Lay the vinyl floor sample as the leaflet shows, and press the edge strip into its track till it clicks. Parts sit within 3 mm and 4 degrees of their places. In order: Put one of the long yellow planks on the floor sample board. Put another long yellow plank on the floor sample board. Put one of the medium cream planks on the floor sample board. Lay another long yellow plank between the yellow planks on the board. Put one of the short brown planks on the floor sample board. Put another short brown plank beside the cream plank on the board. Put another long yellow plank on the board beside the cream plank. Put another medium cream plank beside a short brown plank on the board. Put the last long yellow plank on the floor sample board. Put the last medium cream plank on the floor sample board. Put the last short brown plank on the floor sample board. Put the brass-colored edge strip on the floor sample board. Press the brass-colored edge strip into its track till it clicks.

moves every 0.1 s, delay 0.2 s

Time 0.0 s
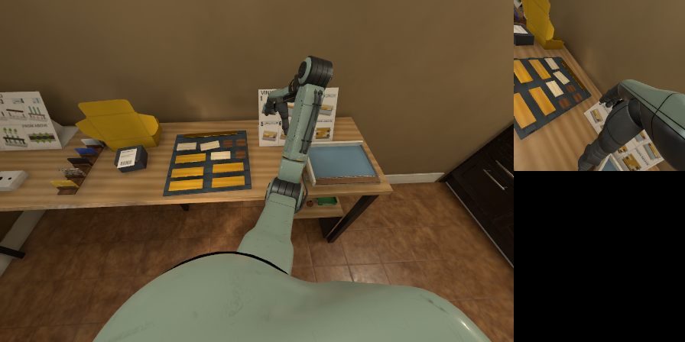C551 R521615405500600500454500589115t519487648i527625649m505626650r484626645e522621325 E473552

hold
B500500497
B500500488
B500500476
R502500500 B500500466
B500500457
B500500449
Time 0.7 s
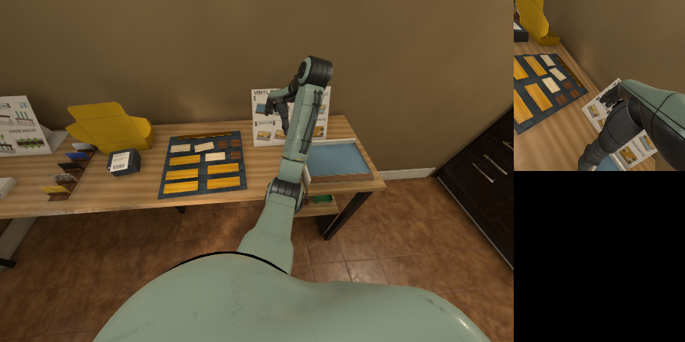C551 R522615405500600500454500589115t519487648i527625649m505626650r484626645e521621325 E473552

R501499499 B500500443
B500500440
B500500439
R500500500 B500500440
B500500444
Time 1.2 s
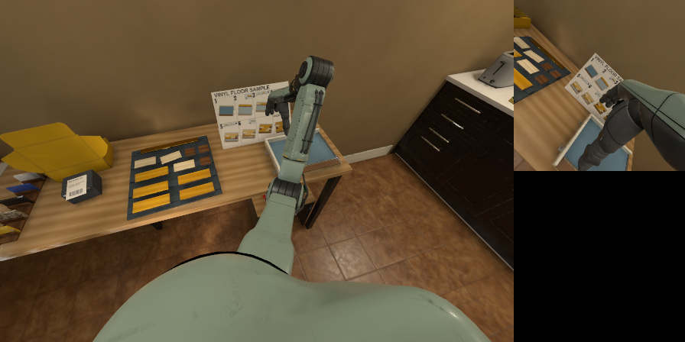C551 R522615405500600500454500589115t519487648i527625649m505626650r484626645e520620325 E473552

B500500451
B500500459
B500500468
R498500500 B500500479
B500500490
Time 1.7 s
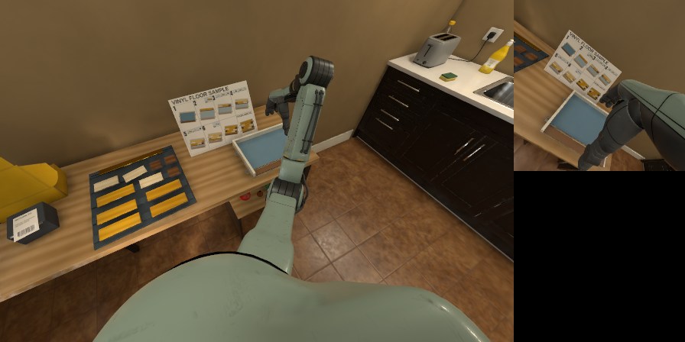C551 R522615405500600500454500589115t519487648i527625649m505626650r484626645e521620325 E473552

R497500500 B504500493
R498500500 B513500487
B525500476
R501502503 B535499466
B543498457
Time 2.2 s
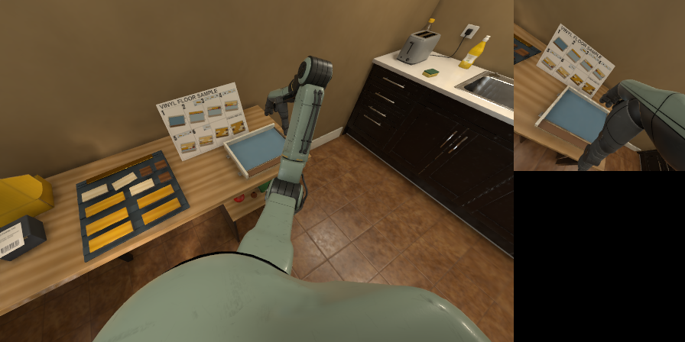C551 R521614406500600500454500589115t519487648i527625649m505626650r484626645e522621325 E473552

B550498451
B555497447
R500500500 B557497443
B556497444
B554497447
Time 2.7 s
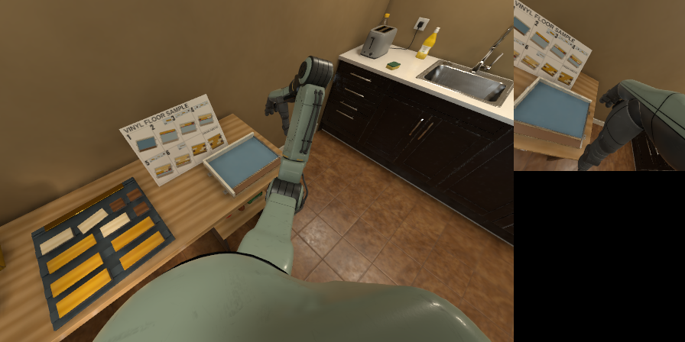C551 R522615405500600500454500589115t519487648i527625649m505626650r484626645e522621323 E473552

B550498451
R501499499 B544498458
B535499465
B524499476
R500498498 B513499487
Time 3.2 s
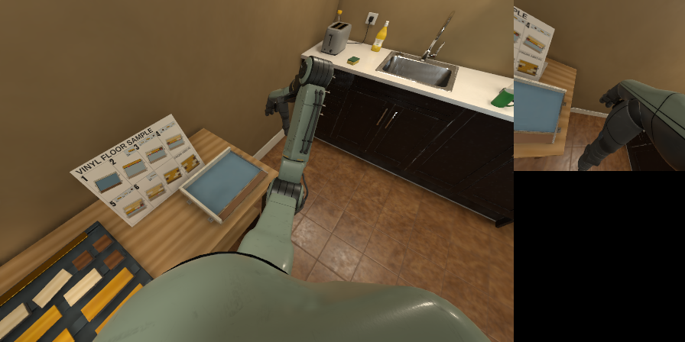C551 R522615405500600500454500589115t519487648i527625649m505626650r484626645e522620323 E473552

R499498497
hold
hold
hold
hold
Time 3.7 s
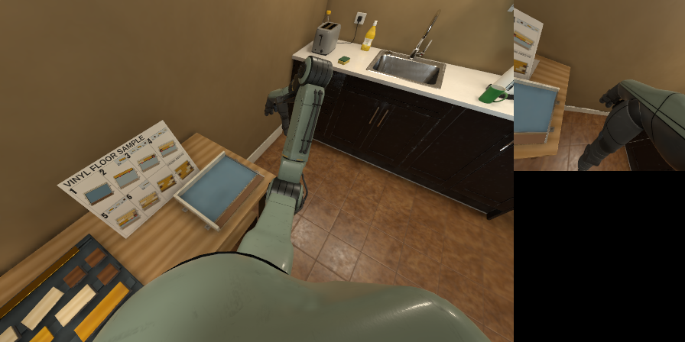C551 R521615405500600500454500589115t519487648i527625649m505626650r484626645e522621325 E473552

E506500
E527498
E559496
E593494
E618492
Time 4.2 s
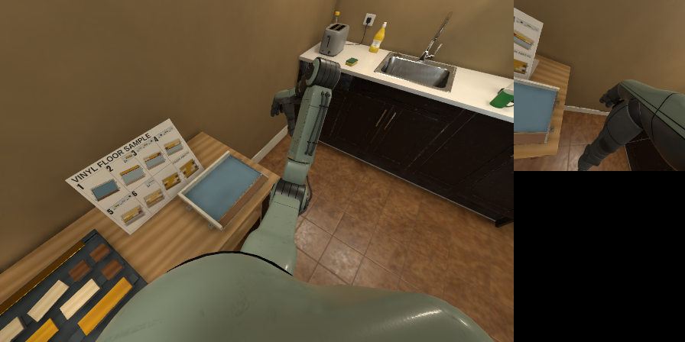C551 R532615404500600500460500592115t519487648i527625649m505626650r484626645e528621324 E477552

E628491
E623491
E603493
E570495
hold
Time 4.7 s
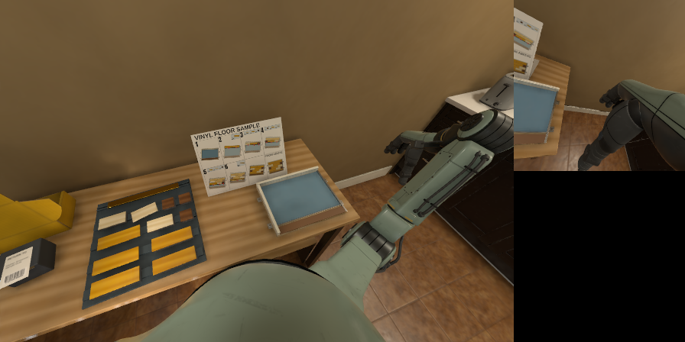C549 R626616354500600500521500598115t519487648i527625649m505626650r484626645e575621292 E512549

hold
hold
hold
hold
hold
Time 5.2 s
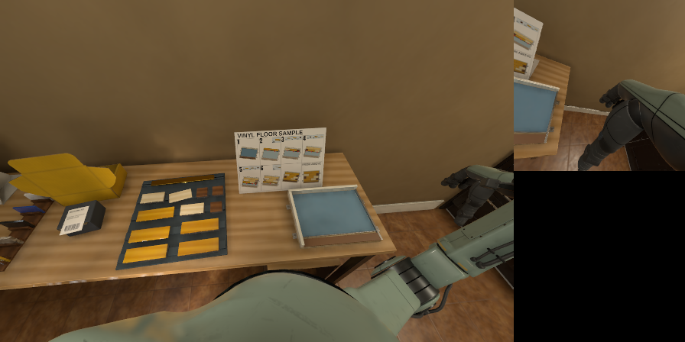C548 R646616330500600500538500592115t519487648i527625649m505626650r484626645e585622277 E523549

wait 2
Ri501500500m501500500r500488501
Ri502500500m502500500r500451492
Ri503500500m502500500r501430465
Rm502500500r503440438
Rr502472445
hold
Rr501500491
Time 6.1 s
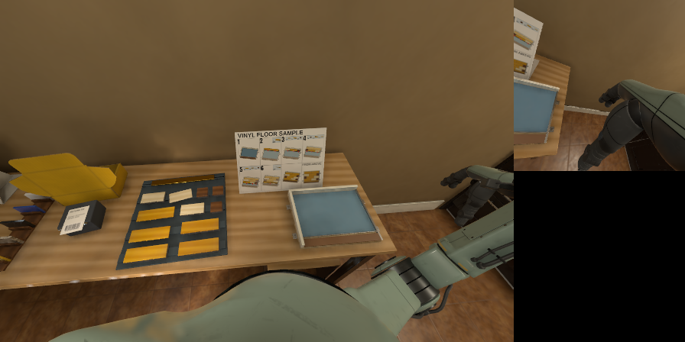C548 R646616330500600500538500592115t519487648i530625649m507626650r485554611e585622277 E523549

Ri500499500
R495502501t500504501i500494501m500496500
R488504503501499500500t500507501i500491501m500493500
R479508505502498499500t500510501i500489500m500490500
R471512506503498499500t500510500i500489500m500489500
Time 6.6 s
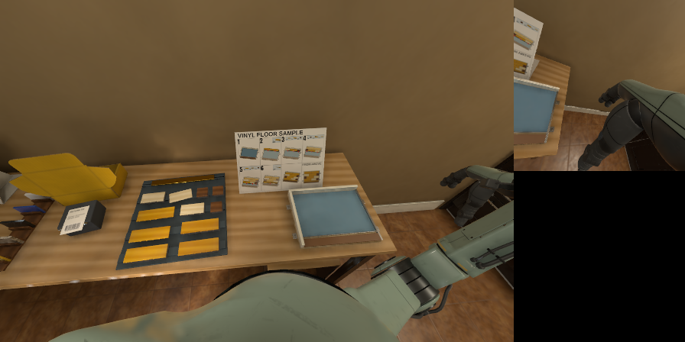C548 R645616330500600500538500592115t520488648i530623650m508625650r487548580e584622277 E523549

R462516508503498499500t500510500i500490500m500489500
R455518510503497499500t500510500i501496500m500490500
R452519511503496499500t500505500i501496500m500495500
R451519511503496500500i500499500m500499500
R450519510503496500500t500508500i499495500m500497500r500500498
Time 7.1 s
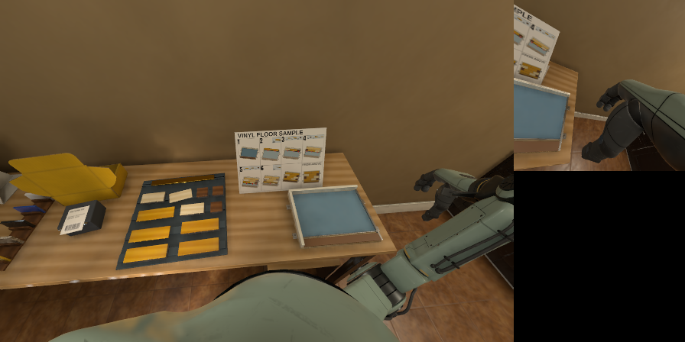C548 R627623334503600505534494594085t520504649i530606650m508608650r487548580e572635277 E523549

R450519510502496500500t500501500i500499500m500498500r500500499
R450518510502496501500t500504500i500498500m500497500
R450518509502495501500t500498500i500502500m501500500r500500501
R450517509501495501500
R450517509500495501500m500501500
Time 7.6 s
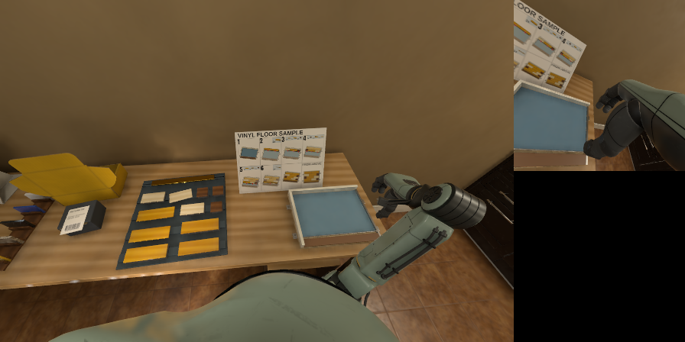C548 R600633340504599511527489595075t520509649i531603650m508604650r487548579e553650275 E523549

R450516508500495501500
R450515507500495501500
R450515507500495501500
R449515507500495501500
R449514506499495501500
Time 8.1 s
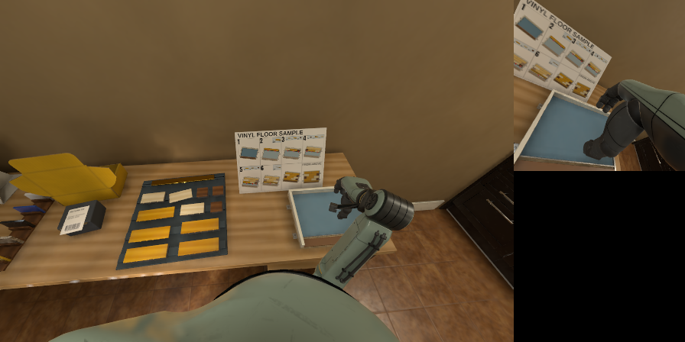C548 R572642344502599512519488597077t520508649i530605650m508605650r487548580e534658271 E523549

R449513506499495501500
R449513506500495501500
R449513504500495501500
R448513503500495501500
R448512503499495501500
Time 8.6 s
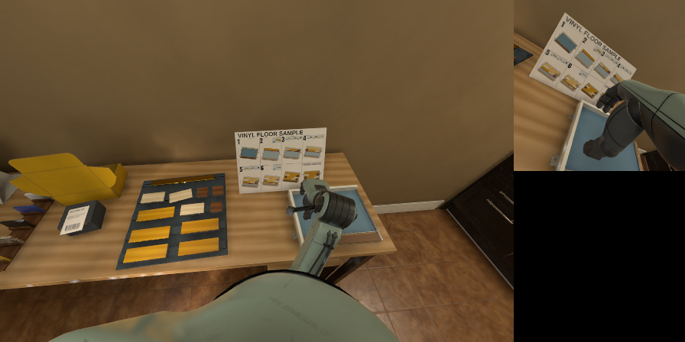C548 R544650347501599511510489599077t520508649i530605650m508605650r487548580e518663263 E523549

R448511503500495501500
R448511502500495501500
R448511500500496500500
R448510500501496501500
R448509499501496501500
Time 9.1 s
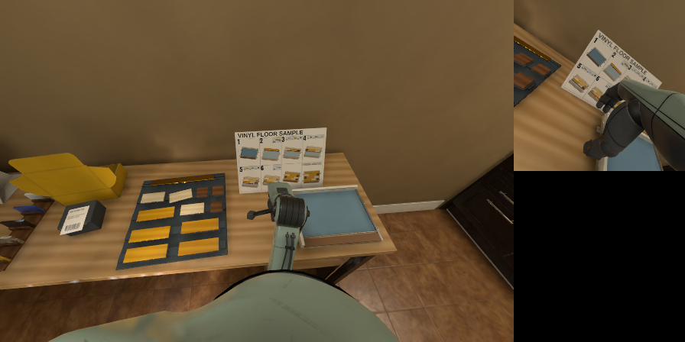C548 R515657348500600509501491600077t520508649i530605650m508605650r487548580e509665254 E523549

R448509499501496501500
R447509498501496501500
R447509497501496501500
R447508497502496501500
R448508496502497501500
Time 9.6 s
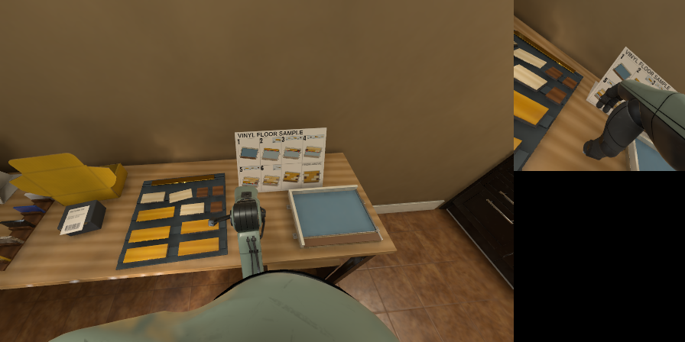C548 R486662348500599511494489599077t520508649i530605650m508605650r487548580e507665249 E523549

R448509496501497501500
R448511496501496501500
R450514496
R454519496499497501500
R465523498497497501500
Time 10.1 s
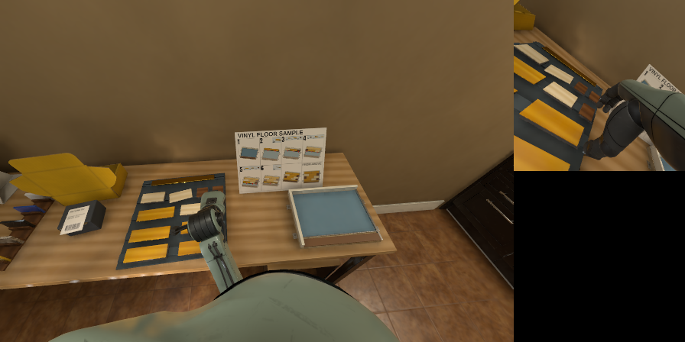C548 R457667345499599513488487598077t520508649i530605650m508605650r487548580e504665250 E523549

R480526499495499500500
R492522500494500500500
R498513501496499500500
R500506501498499500500
R501502500499500501500
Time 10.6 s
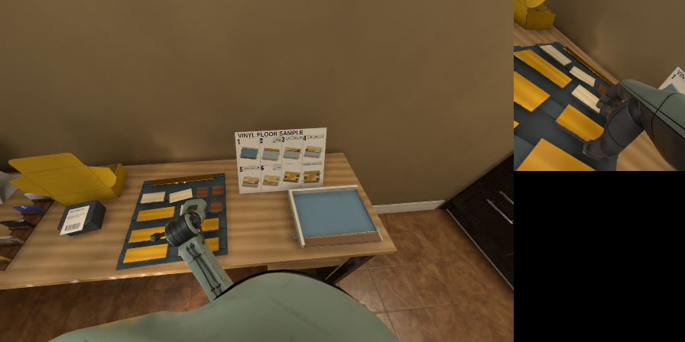C548 R441679344500600507485493599077t520508649i530605650m508605650r487548580e500665253 E523549

hold
R500500500500500500500
hold
R501505500t500504500i500497500m500496500
R503514499500501500500t500507500i500493500m500493500
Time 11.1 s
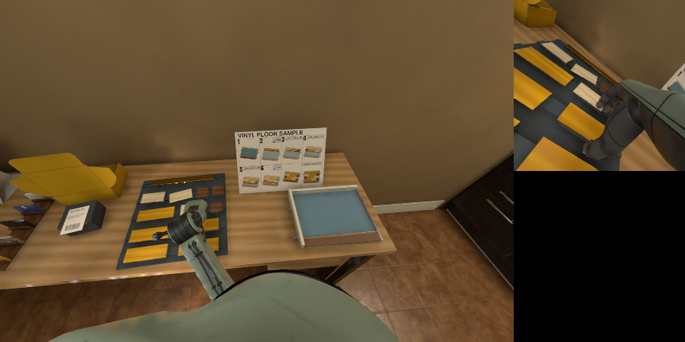C548 R441681344499600505485495599077t520508649i530605650m508605650r487548580e500665253 E523549

R504518499t500510500i500490500m500490500
R503515499t500511500i500489500m500489500
R501511500t500504500i500494500m500494500
R500506501t500502500i500499500m500498500r500500499
R500503500t500506499i500498499m500498499r500500497
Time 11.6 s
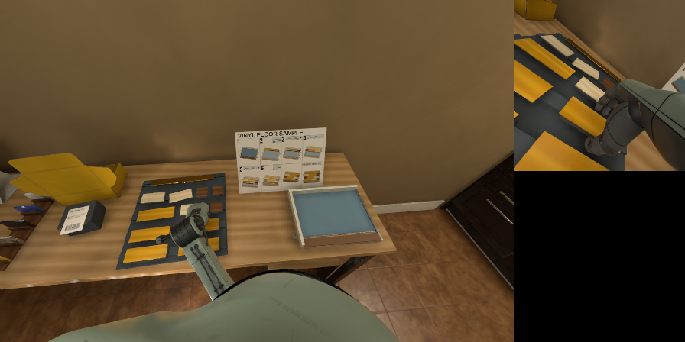C548 R442688344499600505486495599055t520519649i530593650m508593650r487548580e503665250 E523549

Rt500510499i500497499m500497499r500500496
R500501500
Rt501509499i500495500m500494499r500500496
Rt501509499i500494500
Rr500500497
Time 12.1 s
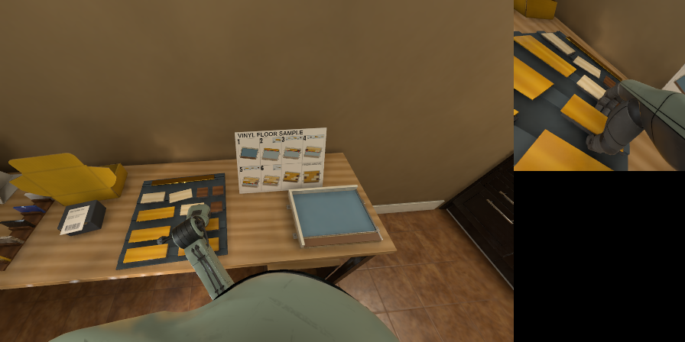C548 R442689344499600505486495599053t520521649i530593649m508593650r487548576e503665250 E523549

Rr500501497
hold
Rr500501497
R500498500
R500494500r500501497
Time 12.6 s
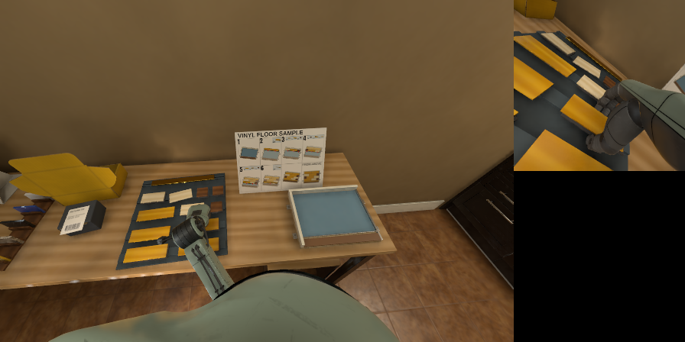C548 R442689344499600505486495599052t520520649i531592650m508592650r487549571e503665250 E523549

R500486500
R500476500
R508469502r499502499
R522468505
R536473508
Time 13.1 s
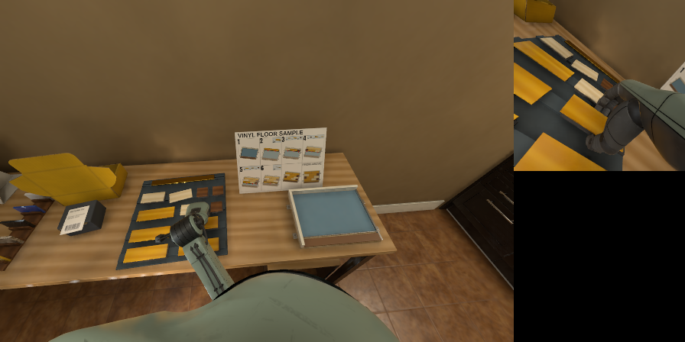C548 R443683344499600505486495599052t520520649i531592650m508592650r487550568e501665252 E523549

R545480509
R549486510
R550488511
R550490511
R550491510
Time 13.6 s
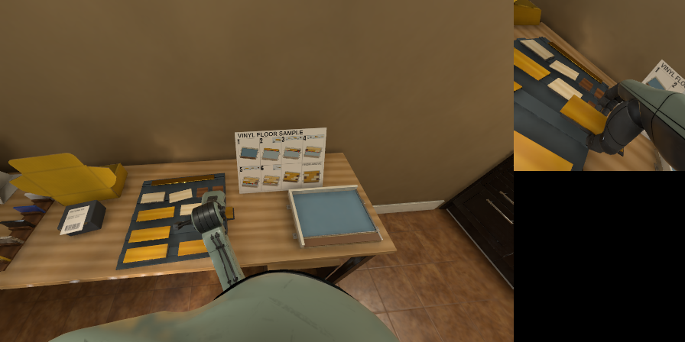C548 R462670348499600505485495599052t520520649i531592650m508592650r486552567e503665254 E523549

R551491510
R551491511
R551493511
R550494511
R550494511
